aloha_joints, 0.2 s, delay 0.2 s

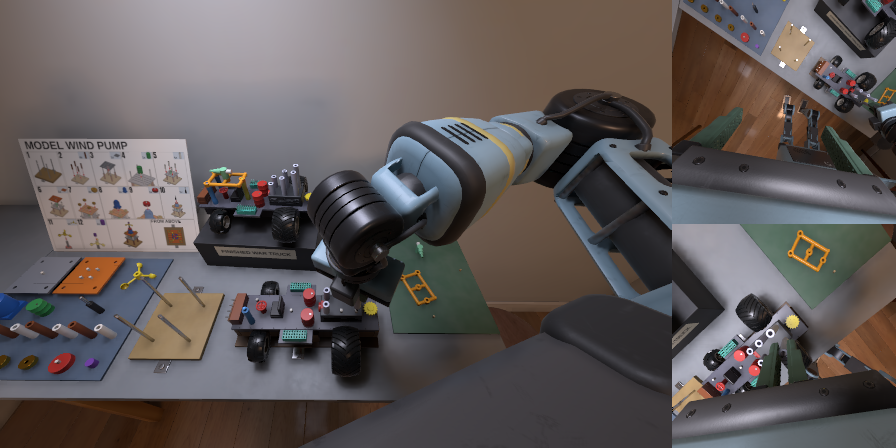R joints 124 33 -94 132 -91 96 -31, 366 -132 176, 14 -16 -98, -76 -65 0, 10. L joints 158 46 -84 105 -50 115 -110, 367 225 465, 0 0 -100, 0 -100 0, 110. Torso joints 408. Base. Head -20 45. Camera 189 -28 536, 67 -24 -71, -34 -94 0
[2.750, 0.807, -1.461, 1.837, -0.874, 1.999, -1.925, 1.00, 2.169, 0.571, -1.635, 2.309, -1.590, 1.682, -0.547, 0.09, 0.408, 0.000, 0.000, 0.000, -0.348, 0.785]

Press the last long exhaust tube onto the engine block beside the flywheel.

[2.749, 0.807, -1.461, 1.838, -0.875, 1.998, -1.925, 1.00, 2.161, 0.571, -1.644, 2.311, -1.605, 1.675, -0.544, 0.00, 0.408, 0.000, 0.000, 0.000, -0.348, 0.784]
